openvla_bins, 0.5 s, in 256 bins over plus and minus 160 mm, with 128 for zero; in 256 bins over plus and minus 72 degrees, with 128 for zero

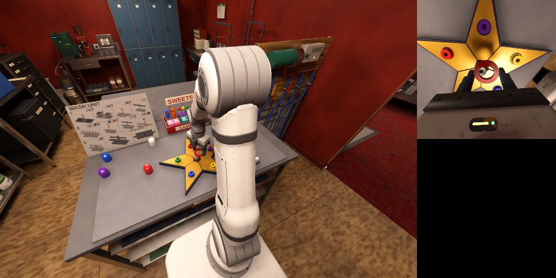R -49 64 740, 0 73 68, 79 42 -45, 56. Base. Camera 1529, 0 -74 -68

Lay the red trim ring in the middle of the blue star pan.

117 132 130 128 126 126 101 128 128 128
